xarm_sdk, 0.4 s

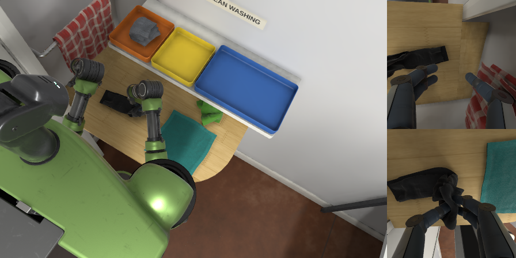R 431 117 136, 0 0 -100, 2 -100 0, 0, tips 0 -7 141, 12 9 145, -12 9 145. L 392 338 221, 16 13 -98, 10 98 15, 52, tips 0 35 145, 12 -34 147, -12 -34 147. Base. Camera 15 -260 1284, 37 9 -93, 50 -86 11
right.set_servo_cartesian([430.8, 117.1, 136.3, -180.0, -0.3, 1.4])
right.set_gripper_position(0)
right.move_thumb(0.0, -6.8, 141.2)
right.move_index(11.5, 9.0, 144.5)
right.move_middle(-11.5, 8.9, 144.7)
left.set_servo_cartesian([391.8, 337.9, 220.5, 171.4, 8.3, 173.2])
left.set_gripper_position(351)
left.move_thumb(0.0, 35.2, 145.0)
left.move_index(11.5, -34.0, 146.6)
left.move_middle(-11.5, -33.8, 146.6)
base.move(0.0, 0.0, 0.0)

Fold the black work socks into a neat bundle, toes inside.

right.set_servo_cartesian([435.0, 160.9, 120.4, -179.7, -0.4, 6.0])
right.move_thumb(0.0, 13.0, 129.9)
right.move_index(11.5, -9.6, 135.3)
right.move_middle(-11.5, -9.2, 135.4)
left.set_servo_cartesian([391.7, 337.9, 220.5, 171.5, 8.3, 173.2])
left.move_thumb(0.0, 35.5, 145.1)
left.move_index(11.5, -34.1, 146.5)
left.move_middle(-11.5, -33.6, 146.6)
base.move(0.1, 0.0, 0.0)
